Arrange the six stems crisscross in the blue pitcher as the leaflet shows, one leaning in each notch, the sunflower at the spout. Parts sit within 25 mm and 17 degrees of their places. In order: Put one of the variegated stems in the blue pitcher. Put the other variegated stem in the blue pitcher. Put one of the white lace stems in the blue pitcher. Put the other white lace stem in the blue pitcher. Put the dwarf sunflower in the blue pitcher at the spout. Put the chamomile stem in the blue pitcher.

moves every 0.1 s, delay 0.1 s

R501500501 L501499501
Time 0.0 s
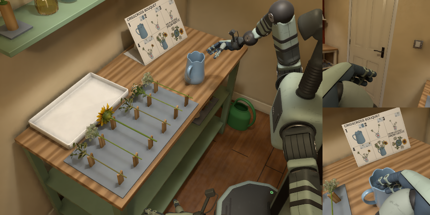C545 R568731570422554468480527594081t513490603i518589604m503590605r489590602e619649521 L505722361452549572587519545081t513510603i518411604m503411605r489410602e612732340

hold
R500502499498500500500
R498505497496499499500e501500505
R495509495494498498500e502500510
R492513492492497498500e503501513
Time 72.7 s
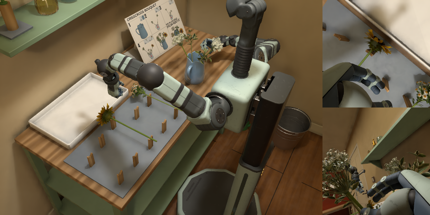C545 R568749604478508403416448514020t512523605i520555605m505556605r491534556e650740596 L459740517544557569531418548020t512477604i520445606m506444605r492466555e497667447

R514478529497506490500
R514467521497508487500
R509462508497508486500
R501461497497508487500
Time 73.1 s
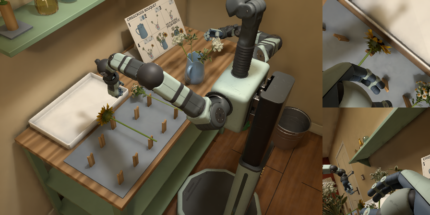C545 R573739616471509405411462524020t512523605i520555605m505556605r491534556e652734596 L459740517544557569531418548020t512477604i520445606m506444605r492466555e497667447

R494461489497508487500
R485461482497508485500
R477463475497508484500
R470468470496508484500
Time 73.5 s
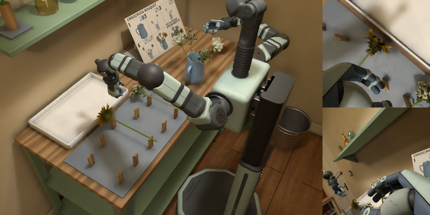C545 R568724611462511408408483536020t512523605i520555605m505556605r491534556e658730592 L459740517544557569531418548020t512477604i520445606m506444605r492466555e497667447

R465473467496509483500
R461479466495509483500
R459484466495508483500
R457489466494508483500
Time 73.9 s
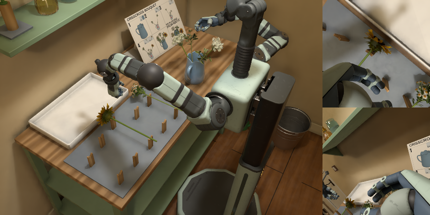C545 R553714598454515412412508547020t512523605i520555605m505556605r491534556e657728594 L459740517544557569531418548020t512477604i520445606m506444605r492466555e497667447

R455493466494508483500
R454498466494508484500
R454501466494508484500
R454505468493508484500
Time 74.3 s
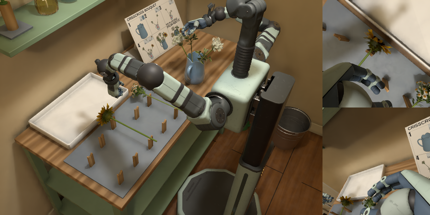C545 R534712585449520416423532554020t512523605i520555605m505556605r491534556e647718602 L459740517544557569531418548020t512477604i520445606m506444605r492466555e497667447

R454507469493508484500
R453511470493509483500
R453514471493509483500
R454518472493509484500
